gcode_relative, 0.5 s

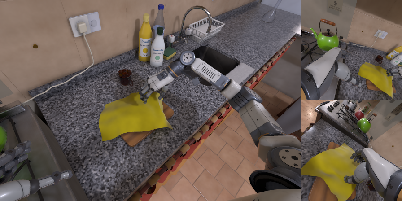R 499 -207 114, 9 18 -98, 27 94 19, 64, tips 15 7 124, 21 86 125, 4 86 125, -13 87 122, -27 89 109. L 416 189 289, 28 -75 -60, -93 -36 1, 96, tips 15 12 123, 21 -106 124, 4 -106 125, -13 -107 122, -28 -104 102. Camera 214 109 612, 44 -47 -77, -67 -74 7

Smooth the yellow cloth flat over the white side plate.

T1 G91 G1 X-2.3 Y2.3 Z-16.5 A0.0 B0.0 C0.0 S64.7
